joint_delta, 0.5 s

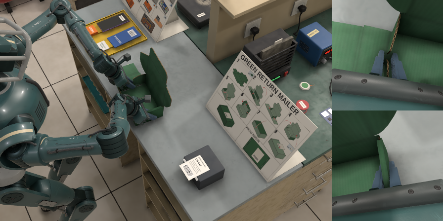R joints 106 26 -125 109 50 -58 100, 540 -102 884, 64 1 -77, 3 -100 0, 9. L joints 95 31 -108 108 58 -70 87, 514 95 882, 51 0 -86, 1 -100 0, 18. Torso joints 349. Base. Camera 247 -1022 2278, 21 54 -82, 93 -38 -1

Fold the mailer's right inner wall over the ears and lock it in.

R478495491494467502521515 L500499501496503501496500 T499 B500500500
